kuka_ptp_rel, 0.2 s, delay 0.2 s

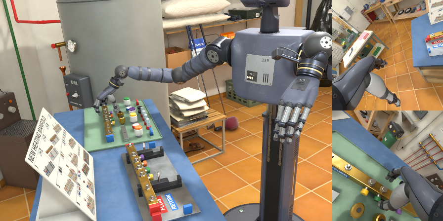R joints -17 57 42 80 54 -66 0, 385 -722 77, 0 0 -100, 85 -52 0, 65, tips 15 7 125, 23 87 126, 6 87 126, -10 40 66, -21 39 59. L joints 81 68 -54 119 72 -91 46, 500 300 307, 0 0 -100, -100 0 0, 96, tips 15 12 123, 21 -106 124, 4 -106 125, -13 -107 122, -28 -104 102. Torso joints 738. Base. Camera 1231 609 682, -64 -67 -38, -70 71 -8

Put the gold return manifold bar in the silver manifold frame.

R: PTP_REL {A1 0.33, A2 -1.24, A3 -1.25, A4 -1.14, A5 -0.49, A6 2.04, A7 -0.83}
R: GRIP(57.2)
R: SET_thumb({thumb_x 0.1, thumb_y 2.4, thumb_z -0.5})
R: SET_index({index_x 0.0, index_y -2.0, index_z 0.0})
R: SET_middle({middle_x 0.0, middle_y -1.5, middle_z -0.1})
L: PTP_REL {A1 -0.02, A2 0.08, A3 0.03, A4 0.05, A5 0.04, A6 0.04, A7 -0.01}
